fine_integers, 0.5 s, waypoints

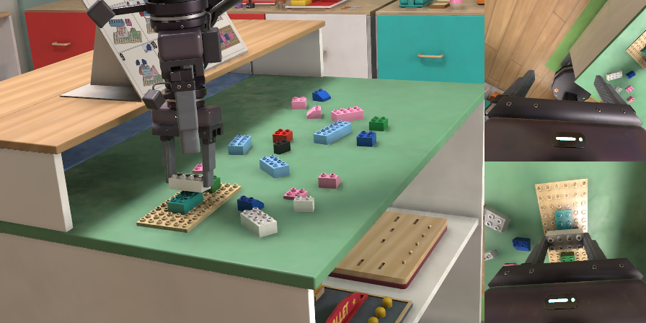R 599 -59 52, 3 13 -99, 96 -28 0, 63. L 492 283 246, 0 0 -100, 26 -97 0, 110. Base. Camera 241 1167 519, 20 -92 -33, -98 -18 -8
59859,-5880,5248,-24408,-18400,-1548,6251,49242,28258,24635,31109,4072,57,11000,0,0,0

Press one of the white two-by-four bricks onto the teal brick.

59815,-5945,4926,-24351,-18506,-1575,5318,49238,28260,24628,31108,4072,54,11000,-4,-16,5
